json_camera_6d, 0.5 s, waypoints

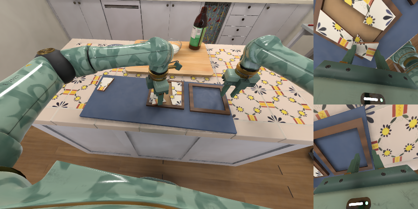R 325 -48 537, 0 58 81, 99 10 -7, 36. L 5 -33 523, 0 59 81, 28 78 -56, 54. Base. Head 11 54. Camera 1367, 0 -58 -81
{"right": {"position": [0.325, -0.048, 0.537], "rotation": [0.121, -0.807, 0.577, 0.993, 0.098, -0.072], "gripper": 0.036}, "left": {"position": [0.005, -0.033, 0.523], "rotation": [0.960, -0.223, 0.167, 0.278, 0.777, -0.564], "gripper": 0.054}, "base": [0.000, 0.000, 0.000], "head": [0.185, 0.951]}

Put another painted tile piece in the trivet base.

{"right": {"position": [0.325, -0.048, 0.537], "rotation": [0.121, -0.807, 0.577, 0.993, 0.098, -0.072], "gripper": 0.036}, "left": {"position": [0.041, -0.035, 0.536], "rotation": [0.998, 0.051, -0.037, -0.063, 0.813, -0.579], "gripper": 0.039}, "base": [0.000, 0.000, 0.000], "head": [0.183, 0.950]}
